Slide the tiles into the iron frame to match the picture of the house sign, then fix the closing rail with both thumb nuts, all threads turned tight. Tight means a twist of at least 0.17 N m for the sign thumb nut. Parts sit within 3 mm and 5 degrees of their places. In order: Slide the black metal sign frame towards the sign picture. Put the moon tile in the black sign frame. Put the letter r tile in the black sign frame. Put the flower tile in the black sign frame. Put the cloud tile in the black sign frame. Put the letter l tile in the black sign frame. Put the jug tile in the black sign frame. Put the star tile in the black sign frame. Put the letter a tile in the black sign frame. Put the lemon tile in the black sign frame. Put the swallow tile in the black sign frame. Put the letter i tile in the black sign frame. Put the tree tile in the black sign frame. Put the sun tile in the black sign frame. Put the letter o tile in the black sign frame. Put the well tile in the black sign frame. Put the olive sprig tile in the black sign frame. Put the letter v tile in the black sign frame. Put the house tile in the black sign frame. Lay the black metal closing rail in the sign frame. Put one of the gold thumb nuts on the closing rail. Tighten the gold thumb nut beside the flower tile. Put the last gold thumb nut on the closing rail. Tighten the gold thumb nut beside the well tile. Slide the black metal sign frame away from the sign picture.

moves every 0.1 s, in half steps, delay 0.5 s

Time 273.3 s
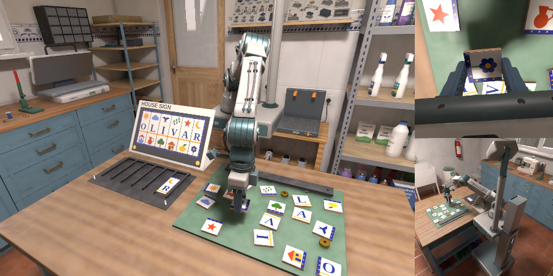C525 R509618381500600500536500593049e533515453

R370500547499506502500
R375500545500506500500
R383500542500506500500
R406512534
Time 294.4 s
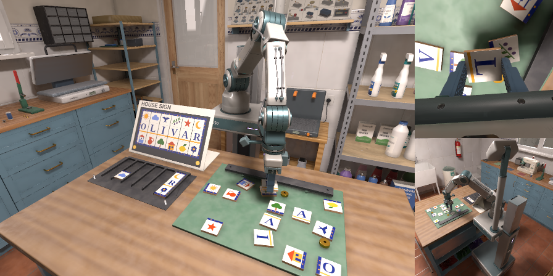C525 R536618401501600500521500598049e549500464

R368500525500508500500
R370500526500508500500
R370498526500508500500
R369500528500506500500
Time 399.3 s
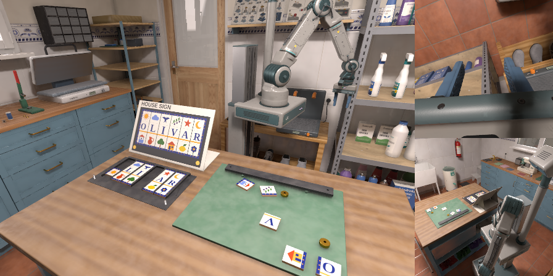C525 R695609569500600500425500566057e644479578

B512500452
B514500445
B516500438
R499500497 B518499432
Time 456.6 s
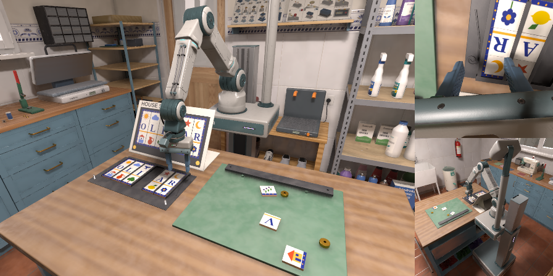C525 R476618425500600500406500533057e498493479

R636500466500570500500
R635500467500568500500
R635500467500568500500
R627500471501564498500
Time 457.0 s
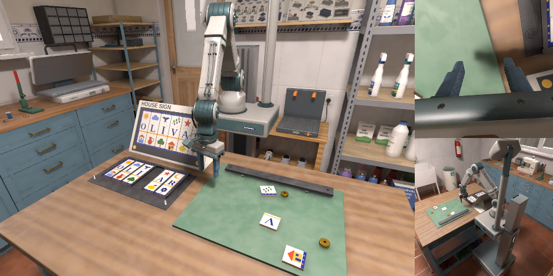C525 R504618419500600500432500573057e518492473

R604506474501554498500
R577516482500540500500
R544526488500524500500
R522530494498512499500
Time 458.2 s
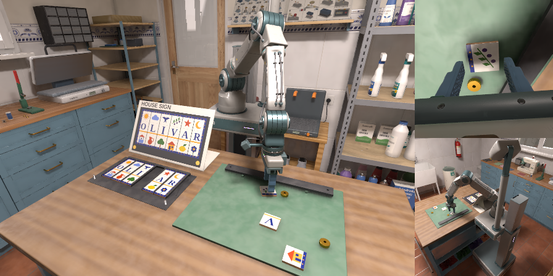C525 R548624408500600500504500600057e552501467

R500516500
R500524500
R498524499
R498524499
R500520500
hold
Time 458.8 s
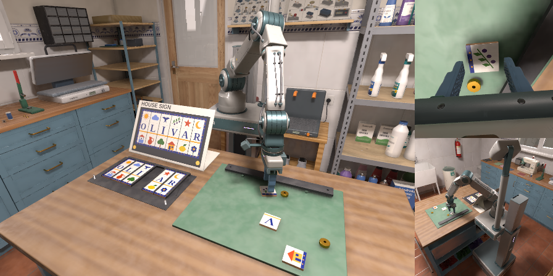C525 R548625408500600500504500600057e552501466

R500504500
hold
hold
hold
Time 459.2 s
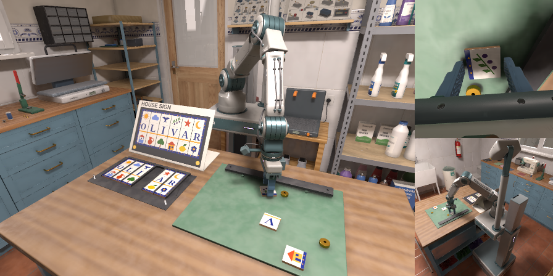C525 R548631408500600500504500600057e552504464

R500498500500500500460
R500498500500500500460
R500500500500500500460
R500500500500500500490
R500500500500500500490
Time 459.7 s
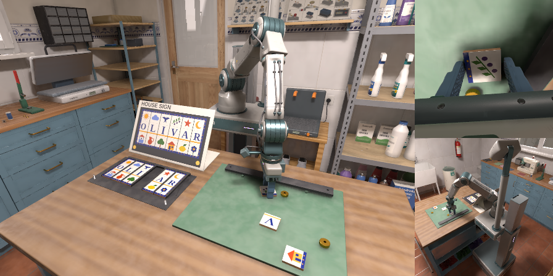C525 R548631408500600500504500600057e552505464

R500500500500500500490
hold
hold
R500490500
R500474500
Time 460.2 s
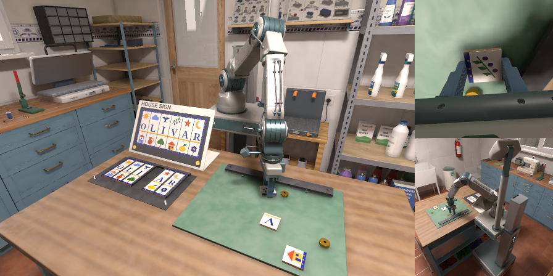C525 R548631408500600500504500600049e552505464

R493452501500496500500
R481436503500488500500
R460440503500476500500
R433462505502460501500
R404484506502442501500
R380494506500426500500
R364498508500416500500
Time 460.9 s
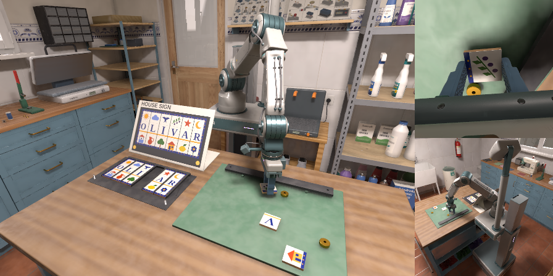C525 R548625408500600500502500600049e551499467

R360498509500412500500
R360500509500412500500
R360500509500412500500
R359500511500412500500
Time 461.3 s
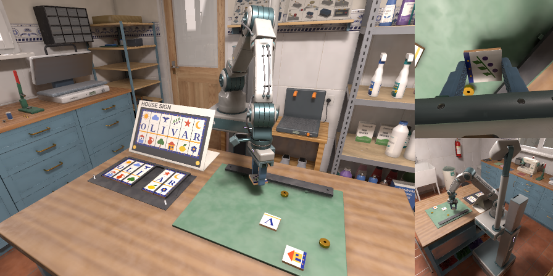C525 R530618409500600500464500593049e537495469

R359500511499412502500
R360500509499412502500
R360500509500410500500
R360500509500410500500
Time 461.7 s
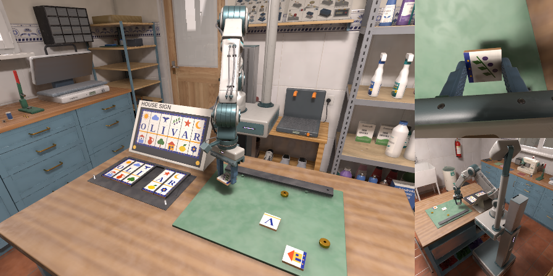C525 R502618410500600500417500556049e515496469

R360500509499412502500
R360500509499412502500
R362500509500412500500
R369500508500416500500
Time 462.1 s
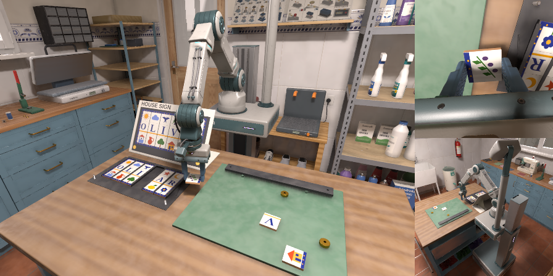C525 R477618412500600500400500505049e493500474

R386500509497426501500
R413512505497444501500
R442530504499462502500
R470542500500480500500
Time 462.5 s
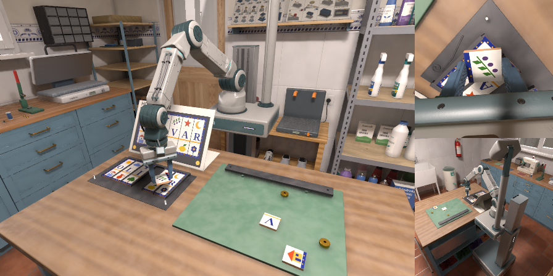C525 R445618413500600501420500440049e475510479

R487542499499492502500
R497532501
R502522501
R500512500500500500500
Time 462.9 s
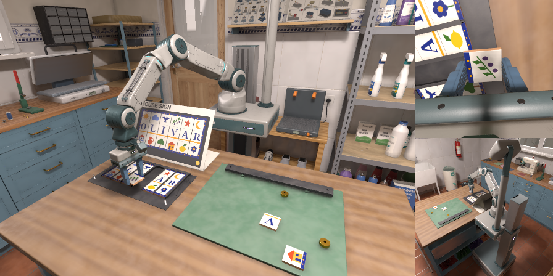C525 R428619414500600500449500414049e464521482

hold
hold
hold
R500508500
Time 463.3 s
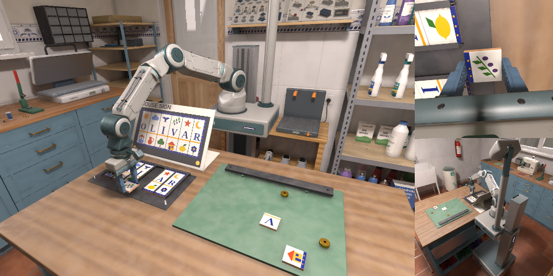C525 R425627414500600500454500411049e462526481

R500518500
R500526500
R502524501
R505516509500498500500
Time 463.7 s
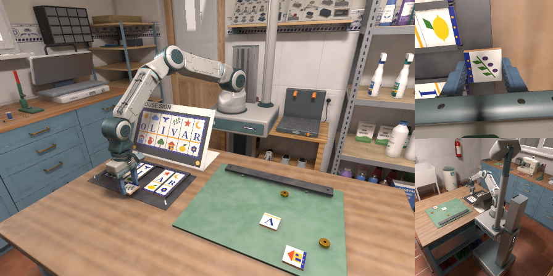C525 R425628414500600500454500411049e462526481

R510506517
R514502528
R519502538
R526502548
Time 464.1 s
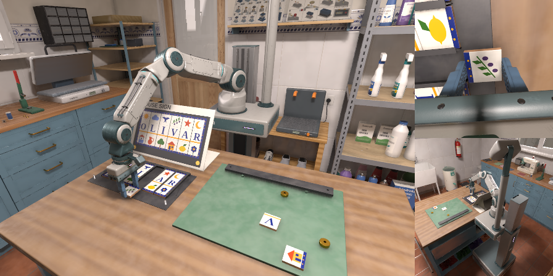C525 R425633414500600500454500411049e462529480

R529502555
R527502550
R521502539
R510502522
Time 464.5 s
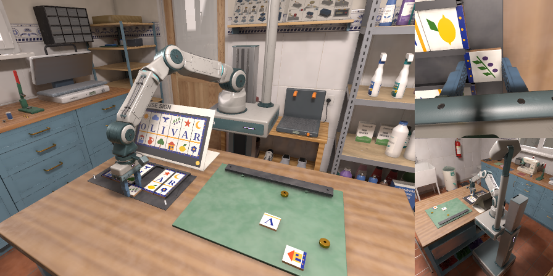C525 R428633420500600500455499411049e462524483

hold
hold
hold
R500502500500500500510
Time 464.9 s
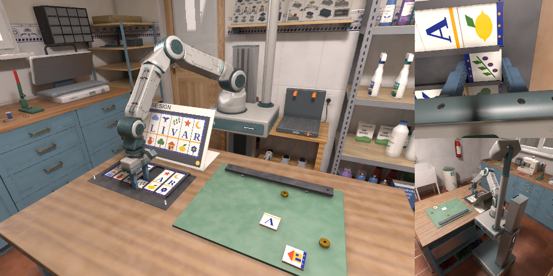C525 R433633429500600500455500411049e462516488

R500502500500500500508
hold
hold
hold
hold
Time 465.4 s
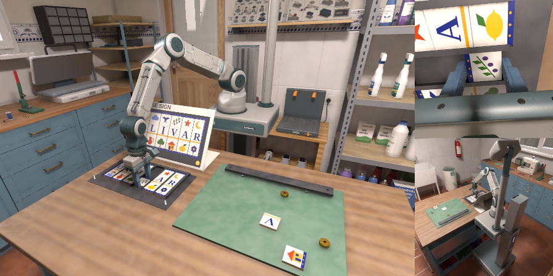C525 R433633429500600500455500411051e462516488

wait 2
R500490500
R500474500
R505450498
R515430491
R537432479500502500500
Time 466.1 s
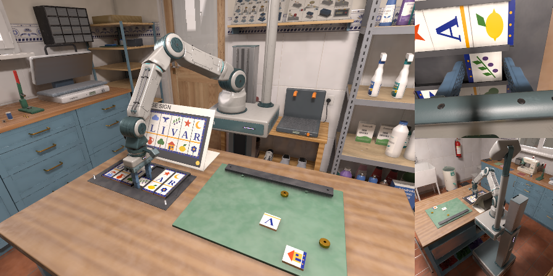C525 R433633429500600500455500411057e462516488

R567452465
R592478450501502498500
R612492439
R623498434501502498500
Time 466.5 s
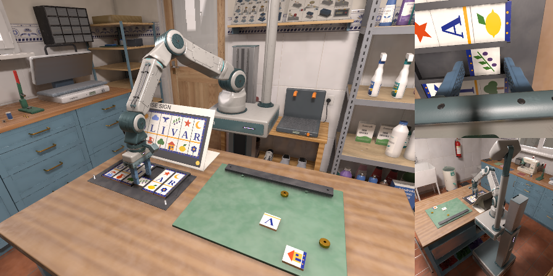C525 R435622428500600500455500411057e465510490

R625500433500502500500e555498451
R625500435500502500500e555502451
R623500434500502500500e558506450
R624498432500502500500
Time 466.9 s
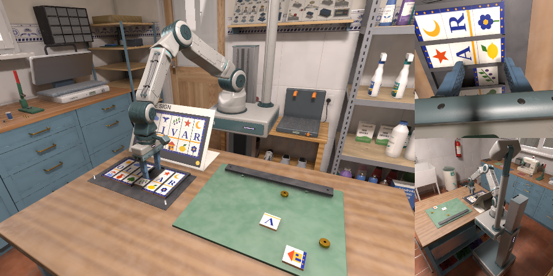C525 R454618418500600500453500411057e473505485

R625500433500502500500
R625500433500502500500
R625502435500502500500
R623500434500502500500
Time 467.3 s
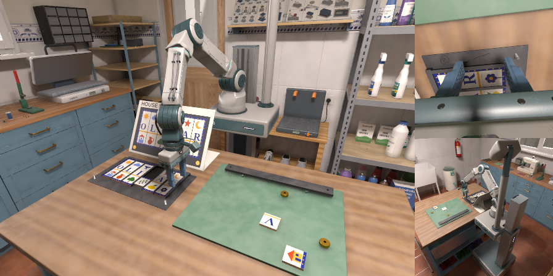C525 R476618407500600500452500412057e485505475

R623500434500502500500
R623500434498504499500
R625500435
R614504439
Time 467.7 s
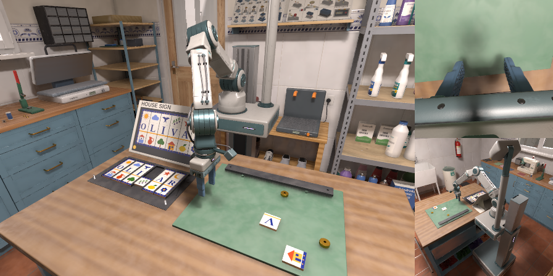C525 R501618394500600500451500413057e499508465

R597510449
R565520464500502500500
R536528480
R514530493
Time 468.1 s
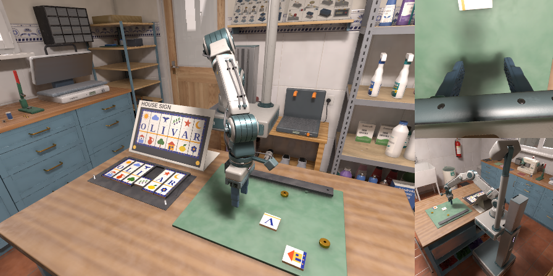C525 R529618379500600500449500414057e513516456

R503522499
R498510499
hold
hold
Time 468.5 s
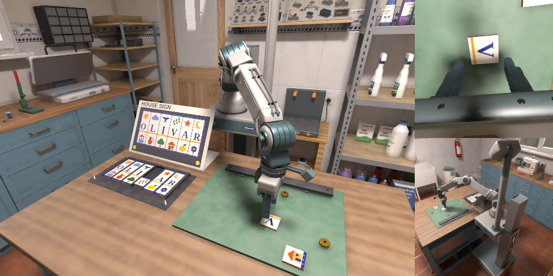C525 R541621373500600500448500414057e523525451

hold
R500508500
R500516500
R500524500
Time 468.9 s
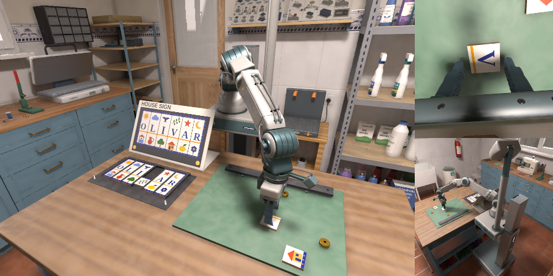C525 R541624373500600500448500414057e524527450

R498524499
R498522499
R498520499
R500514500
hold
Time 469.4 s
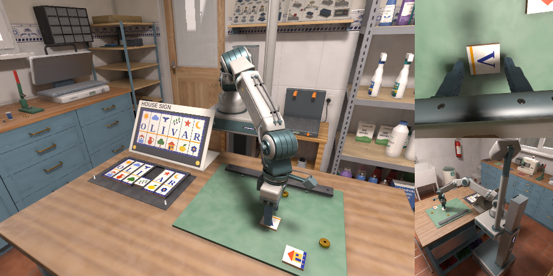C525 R541627373500600500448500414057e524529449

hold
hold
R500498500500500500460
R500498500500500500460
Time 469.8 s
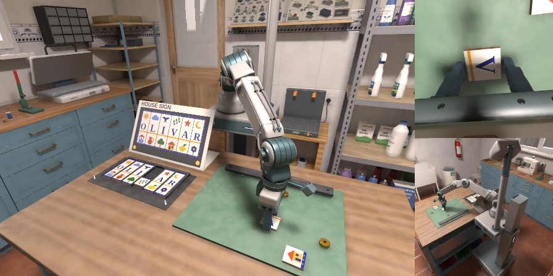C525 R541631373500600500448500414057e524532449

R500498500500500500460
R499500502500500500490
R499500502500500500490
R500500500500500500490
hold
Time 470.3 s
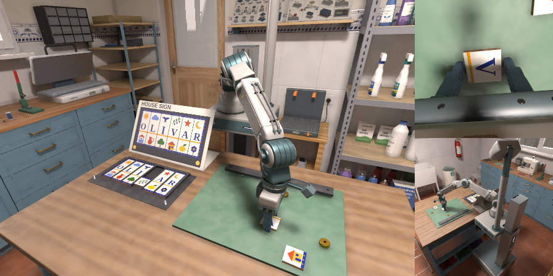C525 R541631373500600500448500414049e524531449

hold
R500490500
R500474500
R495454502500502500500
R486438507501510498500
R469440513501522498500
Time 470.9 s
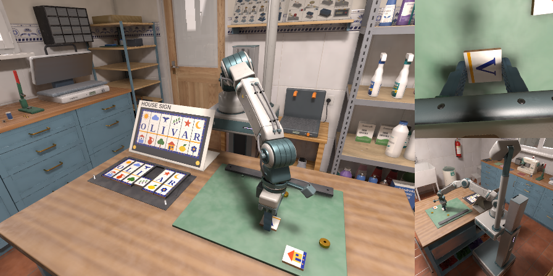C525 R541631373500600500448500414049e524532449

R448458520500538500500
R426482528502556501500
R403494535502574501500
R385498541500586500500
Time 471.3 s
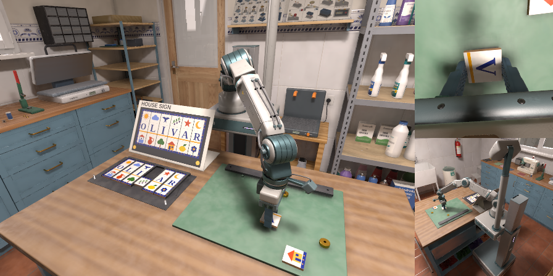C525 R540624373500600500446500416049e523526450

R378498544500592500500
R378498544500592500500
R379500545500592500500
R377500546500592500500
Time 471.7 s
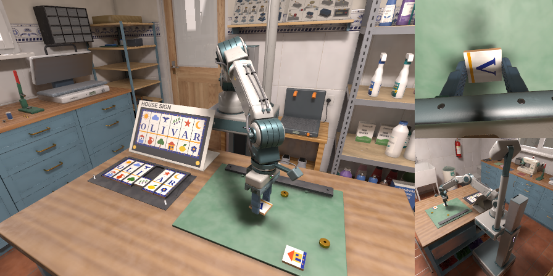C525 R526618378500600500420500440049e517518455

R377500546500592500500
R378498544500592500500
R379498545500594500500
R377500546500594500500
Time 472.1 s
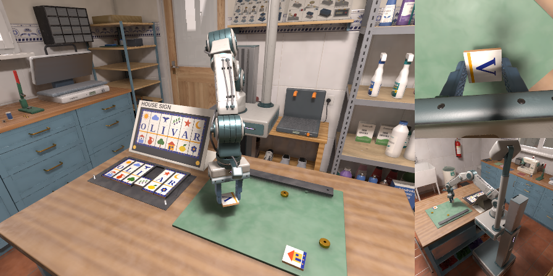C525 R502618387500600500400500501049e509511460

R377500546500592500500
R377500546501592498500
R378500544500592500500
R379500545500592500500
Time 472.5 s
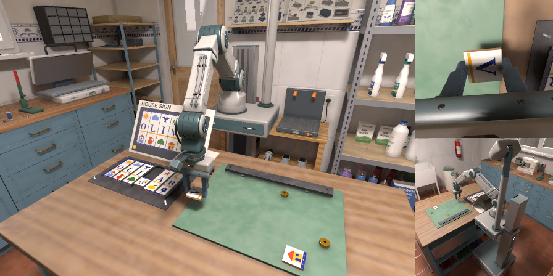C525 R477618395500600499421500561049e502509464

R382500544500590500500
R392500540500582500500
R410504534500568500500
R434514524499550502500
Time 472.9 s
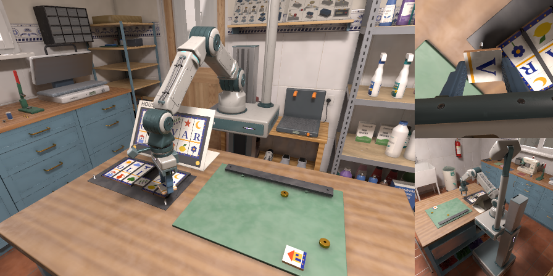C525 R456618403500600500466500594049e494511465

R459532515499532502500
R480544507500516500500
R492542503500506500500
R497530501
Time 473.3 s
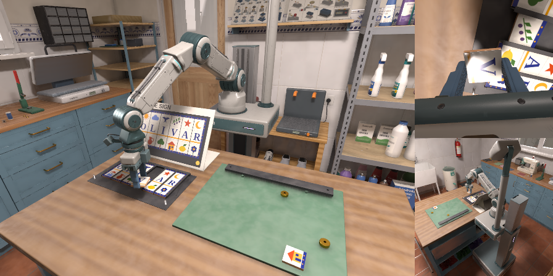C525 R433618411500600500526500597049e485517467

R500518500
R502510501500500500500
R500504500
hold
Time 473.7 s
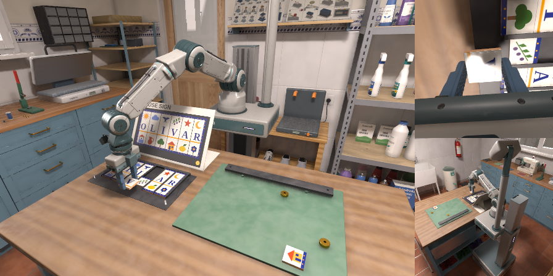C525 R425625414500600500545500589049e482524466

R500500500
hold
R500502500
R500508500
